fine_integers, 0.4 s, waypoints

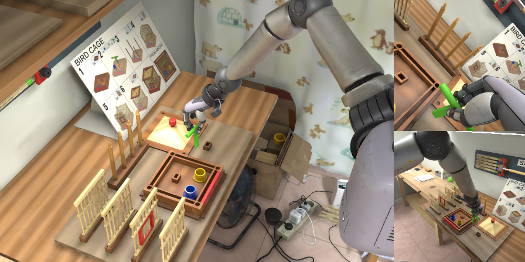R 489 -382 133, -7 9 -99, 98 -20 -8, 3, tips 13 31 105, 20 47 105, 5 46 106, -8 30 54. Base. Camera 278 583 1019, 15 -73 -67, -98 -21 0
48859,-38242,13341,-23443,-19130,-124,299,1284,3083,10455,2014,4710,10531,458,4574,10565,-842,2980,5363,0,0,0

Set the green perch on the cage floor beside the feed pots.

52965,-29603,12266,-21997,-17982,-358,0,1383,4268,10064,1855,4236,10365,503,3957,10204,-845,2961,5348,2,2,-1
